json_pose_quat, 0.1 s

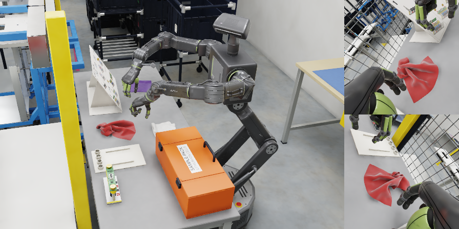R 561 -105 153, 0 0 -100, 76 65 0, 44, tips 15 17 124, 23 76 125, 7 77 125, -10 40 66, -21 39 60. L 552 134 157, 0 -1 -100, -82 57 0, 44, tips 15 -17 124, 24 -76 125, 6 -77 125, -10 -40 66, -22 -39 59. Base. Camera 842 1762 1257, -23 -80 -55, -97 25 3
{"right": {"position": [0.561, -0.105, 0.153], "rotation": [0.001, 0.419, 0.908, 0.000], "gripper": 0.044, "thumb": [0.015, 0.017, 0.124], "index": [0.023, 0.076, 0.125], "middle": [0.007, 0.077, 0.125], "ring": [-0.010, 0.040, 0.066], "little": [-0.021, 0.039, 0.060]}, "left": {"position": [0.552, 0.134, 0.157], "rotation": [0.004, 0.462, -0.887, 0.004], "gripper": 0.044, "thumb": [0.015, -0.017, 0.124], "index": [0.024, -0.076, 0.125], "middle": [0.006, -0.077, 0.125], "ring": [-0.010, -0.040, 0.066], "little": [-0.022, -0.039, 0.059]}, "base": [0.000, 0.000, 0.000]}

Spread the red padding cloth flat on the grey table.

{"right": {"position": [0.560, -0.107, 0.153], "rotation": [0.000, 0.419, 0.908, 0.001], "thumb": [0.015, 0.018, 0.124], "ring": [-0.010, 0.040, 0.065], "little": [-0.020, 0.039, 0.059]}, "left": {"position": [0.553, 0.133, 0.158], "rotation": [0.002, 0.462, -0.887, 0.002], "gripper": 0.045, "thumb": [0.015, -0.018, 0.124], "index": [0.023, -0.076, 0.125], "middle": [0.006, -0.076, 0.125], "ring": [-0.010, -0.041, 0.066], "little": [-0.021, -0.040, 0.059]}, "base": [0.004, 0.021, 0.000]}
